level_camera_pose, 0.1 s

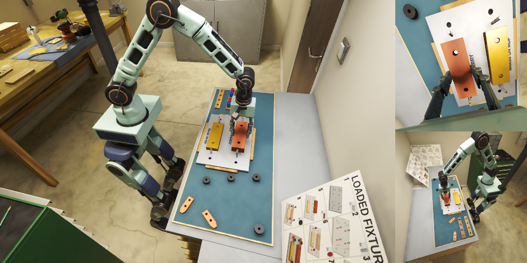R 139 706 663, 0 100 0, -97 0 25, 55. Base. Camera 786, -6 72 69, 100 8 0
R535676416500600500403500525055 B500500500

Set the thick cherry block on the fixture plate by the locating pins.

R535678416500600500403500525045
